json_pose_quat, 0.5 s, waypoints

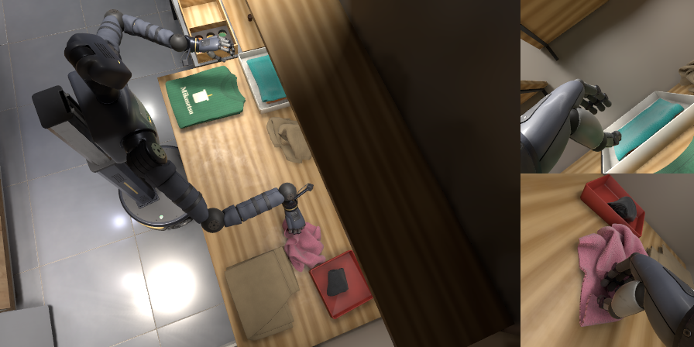R 501 -629 781, 0 -4 -100, -1 -100 4, 14, tips 15 33 124, 21 63 125, 4 62 124, -13 63 122, -27 65 109. L 561 173 952, 63 -32 -71, -64 31 -71, 45, tips 15 -17 125, 21 -77 125, 4 -77 125, -13 -78 122, -28 -80 109. Base. Camera 172 -705 2136, 21 25 -95, 88 -47 7
{"right": {"position": [0.501, -0.629, 0.781], "rotation": [0.018, 1.000, -0.007, -0.002], "gripper": 0.014, "thumb": [0.015, 0.033, 0.124], "index": [0.021, 0.063, 0.125], "middle": [0.004, 0.062, 0.124], "ring": [-0.013, 0.063, 0.122], "little": [-0.027, 0.065, 0.109]}, "left": {"position": [0.561, 0.173, 0.952], "rotation": [0.199, -0.489, 0.784, -0.326], "gripper": 0.045, "thumb": [0.015, -0.017, 0.125], "index": [0.021, -0.077, 0.125], "middle": [0.004, -0.077, 0.125], "ring": [-0.013, -0.078, 0.122], "little": [-0.028, -0.080, 0.109]}, "base": [0.000, 0.000, 0.000]}

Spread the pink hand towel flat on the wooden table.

{"right": {"position": [0.501, -0.629, 0.778], "rotation": [0.017, 1.000, -0.007, -0.002], "gripper": 0.000, "thumb": [0.020, 0.071, 0.105], "index": [0.020, 0.044, 0.117], "middle": [0.004, 0.054, 0.121], "ring": [-0.012, 0.059, 0.121], "little": [-0.027, 0.061, 0.109]}, "left": {"gripper": 0.046, "thumb": [0.015, -0.016, 0.125], "middle": [0.004, -0.076, 0.125]}}
